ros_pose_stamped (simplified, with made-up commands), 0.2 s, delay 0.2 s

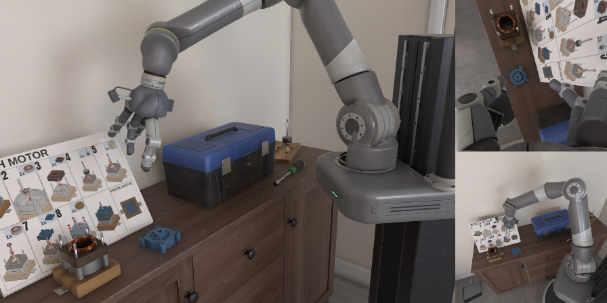R 636 -42 249, 29 5 -95, 46 -88 9, 88, tips 0 -63 176, 30 125 157, 0 48 177, -30 124 157. Base. Camera 474 915 555, -7 -95 -31, -100 8 -3
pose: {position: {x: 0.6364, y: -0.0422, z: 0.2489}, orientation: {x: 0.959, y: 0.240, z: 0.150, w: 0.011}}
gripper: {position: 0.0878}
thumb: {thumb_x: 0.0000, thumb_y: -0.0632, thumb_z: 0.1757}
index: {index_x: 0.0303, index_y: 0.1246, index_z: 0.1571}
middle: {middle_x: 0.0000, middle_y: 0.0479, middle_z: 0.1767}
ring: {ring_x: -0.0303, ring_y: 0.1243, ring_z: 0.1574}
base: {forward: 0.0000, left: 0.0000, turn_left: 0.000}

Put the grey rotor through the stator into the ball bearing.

pose: {position: {x: 0.5865, y: -0.1029, z: 0.2718}, orientation: {x: 0.964, y: 0.158, z: 0.212, w: 0.033}}
gripper: {position: 0.0554}
thumb: {thumb_x: 0.0000, thumb_y: -0.0484, thumb_z: 0.1747}
index: {index_x: 0.0303, index_y: 0.1243, index_z: 0.1573}
middle: {middle_x: 0.0000, middle_y: 0.0284, middle_z: 0.1599}
ring: {ring_x: -0.0303, ring_y: 0.1245, ring_z: 0.1573}
